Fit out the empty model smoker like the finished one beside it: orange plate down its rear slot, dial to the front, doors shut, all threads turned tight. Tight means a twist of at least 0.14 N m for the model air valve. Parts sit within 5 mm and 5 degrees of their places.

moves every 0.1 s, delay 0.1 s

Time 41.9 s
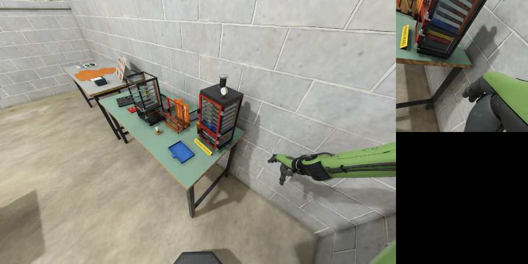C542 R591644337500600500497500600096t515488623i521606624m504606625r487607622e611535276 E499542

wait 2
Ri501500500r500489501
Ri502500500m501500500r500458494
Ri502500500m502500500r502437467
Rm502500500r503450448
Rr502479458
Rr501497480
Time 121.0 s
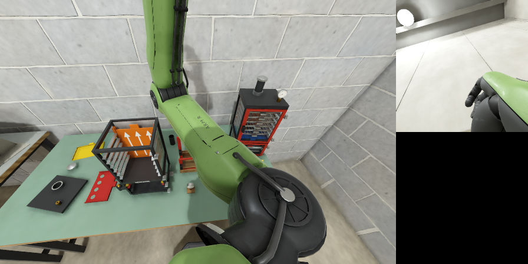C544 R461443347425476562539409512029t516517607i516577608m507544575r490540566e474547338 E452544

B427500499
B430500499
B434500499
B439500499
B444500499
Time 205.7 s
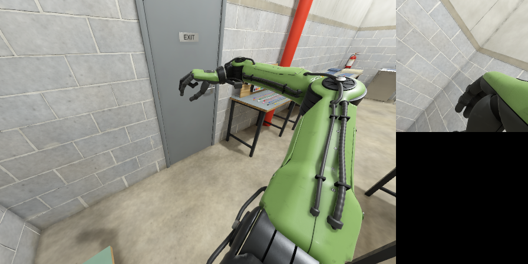C533 R486544381439579506421439490029t515525624i524569625m506569625r490541566e572528324 E454534

hold
hold
B500500503
B500500508
B500500513
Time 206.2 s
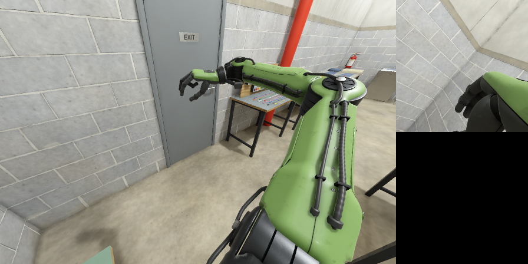C533 R486544381439579506421439490029t515525624i524569625m506569625r490541566e572528324 E454534

B500500517
B500500522
R499500499 B500500526
B500500530
B500500534
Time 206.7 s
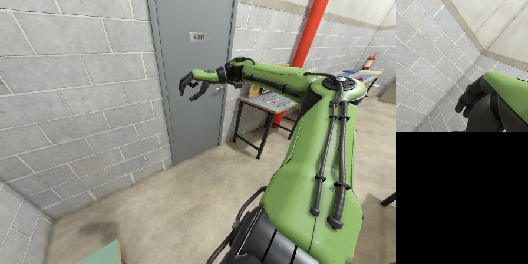C533 R486544381439579506421439490029t515525624i524569625m506569625r490541566e572528324 E454534

B500500539
B500500543
R499500500 B500500547
B500500550
B500500554
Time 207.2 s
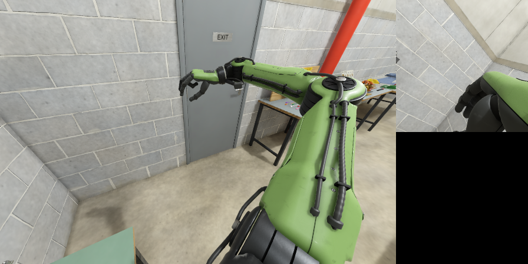C533 R486544381439579506421439490029t515525624i524569625m506569625r490541566e572528324 E454534

R499500499 B500500557
B500500561
B500500565
B500500568
B500500571
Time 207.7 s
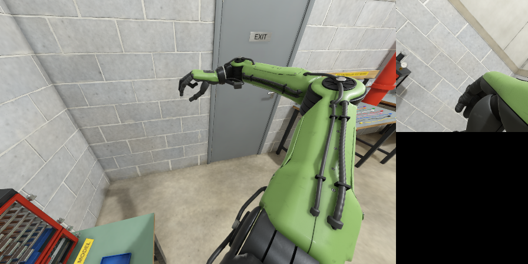C533 R485544381439579506421439490029t515525624i524569625m506569625r490541566e572528324 E454534

B500500574
B500500576
B500500578
B500500581
R499500499 B500500584
